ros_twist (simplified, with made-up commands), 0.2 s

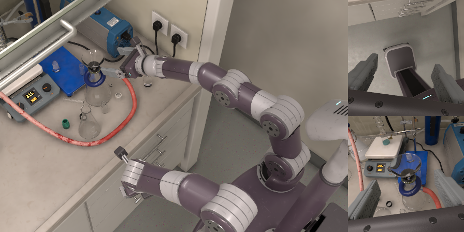R 725 -155 275, 87 18 -45, 20 -98 0, 94. L 317 136 339, 15 -29 -95, -39 -90 21, 94. Camera -42 547 1564, 31 -44 -84, -76 -65 6

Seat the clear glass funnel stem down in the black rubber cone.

right_twist: {linear: {x: -0.021, y: -0.005, z: 0.011}, angular: {x: 0.00, y: 0.00, z: 0.00}}
right_gripper: {position: 0.094}
left_twist: {linear: {x: 0.002, y: 0.000, z: -0.001}, angular: {x: 0.00, y: 0.00, z: 0.00}}
left_gripper: {position: 0.094}
